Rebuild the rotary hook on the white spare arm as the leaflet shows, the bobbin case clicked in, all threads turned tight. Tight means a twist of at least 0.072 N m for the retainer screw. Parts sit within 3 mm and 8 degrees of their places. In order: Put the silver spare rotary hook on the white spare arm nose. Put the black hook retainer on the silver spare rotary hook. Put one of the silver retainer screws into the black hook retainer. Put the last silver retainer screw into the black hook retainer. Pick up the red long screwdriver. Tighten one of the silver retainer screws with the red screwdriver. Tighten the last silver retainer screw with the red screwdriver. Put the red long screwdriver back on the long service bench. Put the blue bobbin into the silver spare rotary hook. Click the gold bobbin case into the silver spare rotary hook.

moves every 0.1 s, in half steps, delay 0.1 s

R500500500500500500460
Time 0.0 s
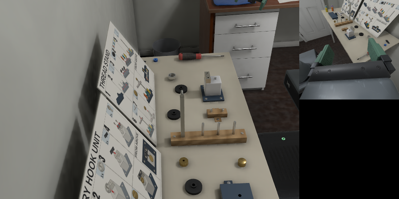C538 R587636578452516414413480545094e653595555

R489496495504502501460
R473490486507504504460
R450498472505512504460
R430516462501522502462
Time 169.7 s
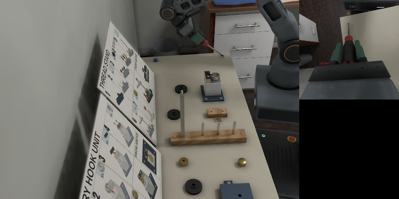C538 R537672572567574501502500400032e583606555

R471540500
R475542501
R477542499
R479542500
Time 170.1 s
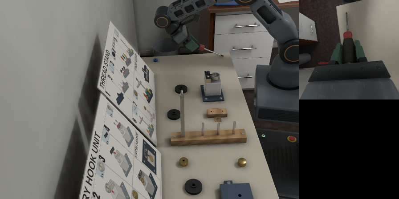C538 R531680572567574501502500400032e576612555

R484538499
R487532500
R494526500
R496520501
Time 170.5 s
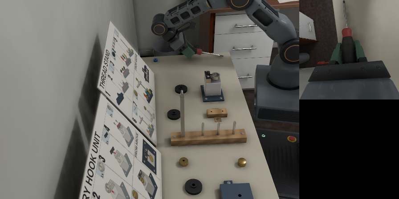C538 R528688572567574501502500400032e572617556

R496514499
R496510499
R498506499
hold
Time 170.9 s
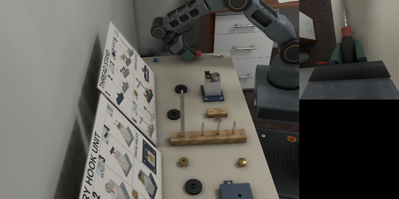C538 R528691572567574501502500400032e570618556

hold
R500500500500500500512
hold
hold
hold
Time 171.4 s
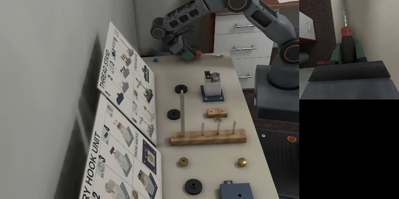C538 R528691572567574501502500400032e570619556

hold
hold
hold
hold
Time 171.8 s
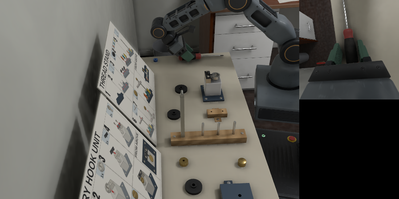C538 R528691572567574501502500400044e570619556

hold
hold
R500488500
R500474500
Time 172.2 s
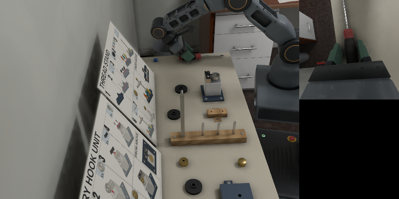C538 R528691572567574501502500400044e570619556

R500460500
R498452501500498500487
R487454502500480500500
R474464505500458500500
